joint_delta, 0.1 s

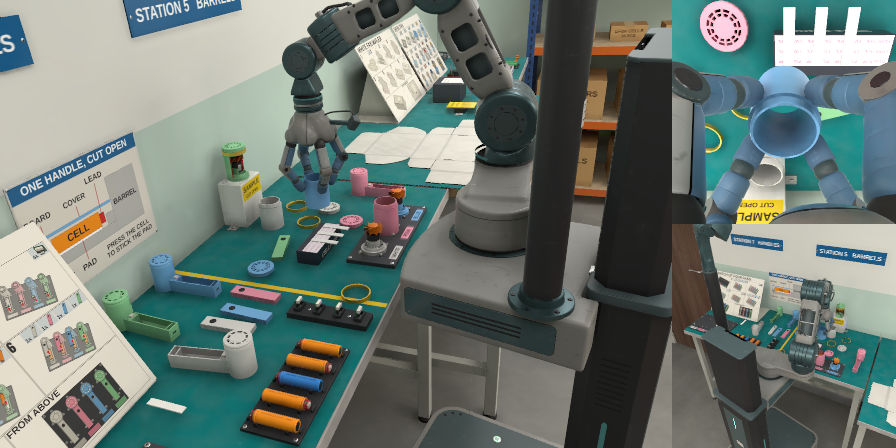R joints 76 -93 20 102 0 58 -39, 472 -48 136, 1 0 -100, 55 83 0, 48, tips 0 -33 156, 34 0 156, 0 33 156, -33 0 156. Torso joints 573. Base. Camera -200 849 592, 51 -73 -45, -84 -54 -8

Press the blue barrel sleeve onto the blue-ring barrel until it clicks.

R556503457553501494440485t500516494i473500488m500473488r527500488 B500500500
